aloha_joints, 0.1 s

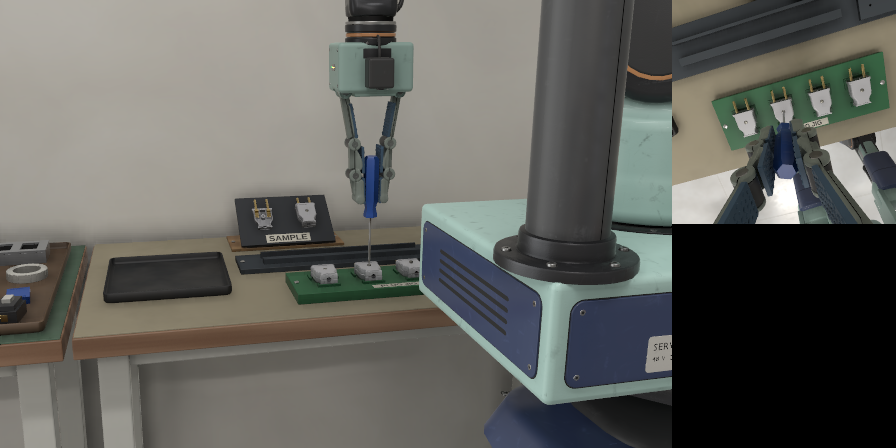R joints -55 28 -47 119 27 46 -7, 423 110 987, -1 -1 -100, -2 -100 1, 17. Torso joints 409. Base. Camera -486 393 1179, 94 -24 -25, -25 -97 1
[-0.961, 0.480, -0.814, 2.073, 0.475, 0.800, -0.119, 0.12, 0.409, 0.000, 0.000, 0.000]

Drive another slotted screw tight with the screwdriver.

[-1.048, 0.539, -0.940, 2.070, 0.577, 0.844, 0.313, 0.00, 0.408, 0.000, 0.000, 0.000]
